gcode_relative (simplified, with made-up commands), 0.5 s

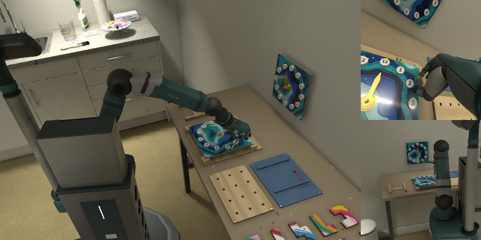R 91 -605 56, 12 -1 -99, -17 -98 -1, 3, tips 18 32 106, 18 57 108, 6 44 70. Base. Camera -786 -367 872, 79 1 -61, -6 -99 -9

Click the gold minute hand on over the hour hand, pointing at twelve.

G91 G1 X64.4 Y66.2 Z0.9 A0.4 B1.0 C9.1 S1.8
